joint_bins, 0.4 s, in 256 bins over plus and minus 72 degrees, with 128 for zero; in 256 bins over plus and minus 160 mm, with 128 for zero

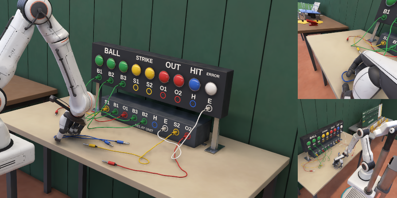R joints 21 23 135 59 53 -125, 435 53 7, -25 35 -90, 83 56 -1, 11, tips 22 44 162, 24 90 165, 9 63 95, -14 58 86, -31 57 77. Torso joints 523. Base. Camera -699 -1235 755, 78 55 -30, 60 -80 7

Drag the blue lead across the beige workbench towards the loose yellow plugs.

128 128 128 127 129 128 86 128 120 130 127 136 129 128 128 134 128 128 130 128 127 130 128 128 128 128
